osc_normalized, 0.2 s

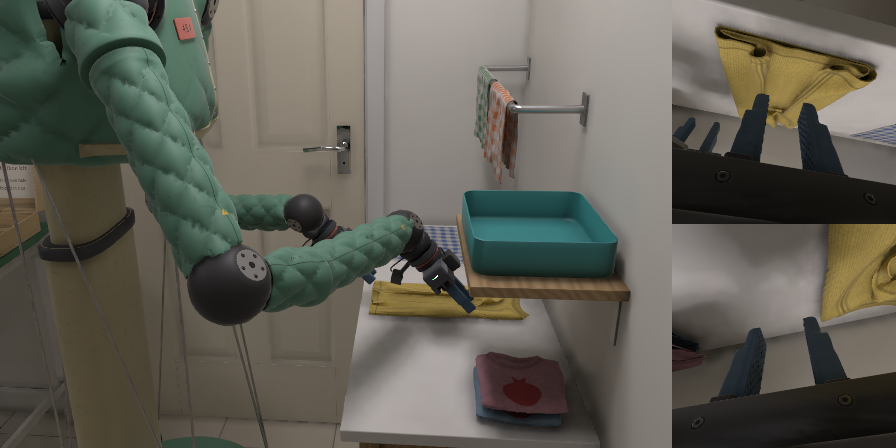R 723 -93 848, 67 0 -74, 0 100 0, 34. L 511 29 849, 71 -1 -71, 1 100 0, 27. Base. Camera 586 -1347 1477, -10 93 -34, 99 10 -2

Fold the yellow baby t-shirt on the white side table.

[0.013, 0.059, 0.003, 0.000, 0.000, 0.000, 0.38, 0.000, 0.000, 0.000, 0.000, 0.000, 0.000, 0.51, 0.000, 0.000, 0.000]
